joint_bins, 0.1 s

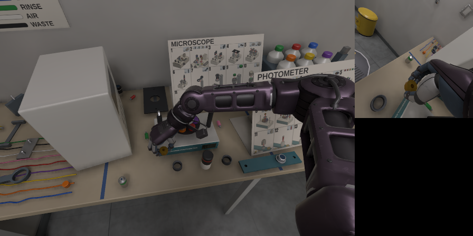R joints 88 43 -103 110 107 -46 -41, 414 -33 97, 1 0 -100, -12 99 0, 21, tips 13 22 104, 20 55 105, 5 55 105, -8 35 47, -18 34 43. Torso joints 645. Base. Head -12 48. Camera 128 -18 564, 65 -14 -74, -21 -98 0

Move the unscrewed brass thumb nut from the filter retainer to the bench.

122 121 124 127 124 132 123 20 128 128 128 128 128 128 128 128 128 128 128 128 128 128 128 128 128 128 128 128 128
